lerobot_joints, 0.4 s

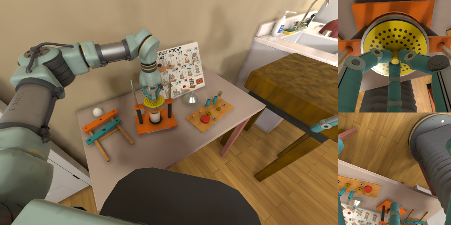R joints 125 73 -92 121 -121 144 46, 333 -370 340, 0 0 -100, -64 77 0, 142, tips 0 -82 147, 71 41 147, -71 41 147. L joints 95 34 -92 88 -122 109 -16, 555 183 187, 3 -1 -100, 82 -58 2, 7, tips 0 14 146, 11 -6 146, -7 -4 146. Torso joints 325. Base. Camera 104 15 599, 67 14 -73, 20 -98 0
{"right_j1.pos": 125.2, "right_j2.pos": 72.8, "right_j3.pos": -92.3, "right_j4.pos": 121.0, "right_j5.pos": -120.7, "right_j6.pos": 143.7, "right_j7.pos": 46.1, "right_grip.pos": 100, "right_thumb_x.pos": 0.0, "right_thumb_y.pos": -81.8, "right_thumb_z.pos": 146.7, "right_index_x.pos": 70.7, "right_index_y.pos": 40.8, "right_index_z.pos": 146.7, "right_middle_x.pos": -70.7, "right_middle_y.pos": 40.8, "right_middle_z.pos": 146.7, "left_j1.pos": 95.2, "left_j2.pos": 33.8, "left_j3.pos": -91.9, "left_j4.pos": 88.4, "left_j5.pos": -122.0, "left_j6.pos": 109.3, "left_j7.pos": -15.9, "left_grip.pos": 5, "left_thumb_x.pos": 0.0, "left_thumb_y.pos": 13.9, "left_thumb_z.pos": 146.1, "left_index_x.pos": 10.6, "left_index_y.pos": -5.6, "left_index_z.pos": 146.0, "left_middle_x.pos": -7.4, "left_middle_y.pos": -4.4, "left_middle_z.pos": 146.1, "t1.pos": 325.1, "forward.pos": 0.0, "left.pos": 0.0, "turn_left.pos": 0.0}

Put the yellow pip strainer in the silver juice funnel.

{"right_j1.pos": 125.2, "right_j2.pos": 72.8, "right_j3.pos": -92.3, "right_j4.pos": 121.1, "right_j5.pos": -120.7, "right_j6.pos": 143.7, "right_j7.pos": 46.1, "right_grip.pos": 100, "right_thumb_x.pos": 0.0, "right_thumb_y.pos": -81.8, "right_thumb_z.pos": 146.7, "right_index_x.pos": 70.7, "right_index_y.pos": 40.8, "right_index_z.pos": 146.8, "right_middle_x.pos": -70.7, "right_middle_y.pos": 40.8, "right_middle_z.pos": 146.8, "left_j1.pos": 93.8, "left_j2.pos": 33.8, "left_j3.pos": -91.9, "left_j4.pos": 88.6, "left_j5.pos": -122.6, "left_j6.pos": 108.0, "left_j7.pos": -15.1, "left_grip.pos": 0, "left_thumb_x.pos": 0.0, "left_thumb_y.pos": 1.8, "left_thumb_z.pos": 139.9, "left_index_x.pos": -2.5, "left_index_y.pos": 5.3, "left_index_z.pos": 137.0, "left_middle_x.pos": 5.6, "left_middle_y.pos": 5.6, "left_middle_z.pos": 137.1, "t1.pos": 325.1, "forward.pos": 0.0, "left.pos": 0.1, "turn_left.pos": 0.0}
